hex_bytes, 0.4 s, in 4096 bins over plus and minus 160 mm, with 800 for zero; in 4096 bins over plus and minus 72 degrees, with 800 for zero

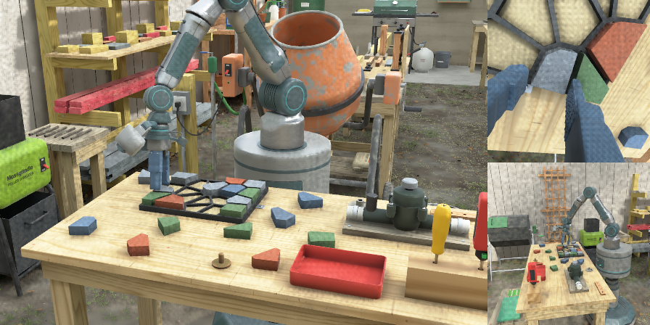R -255 575 1468, -5 97 -22, -20 -22 -95, 51. Base. Camera 625, 0 33 95, 100 1 0

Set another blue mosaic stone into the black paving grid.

6F5A8975F8168137CC357800800800
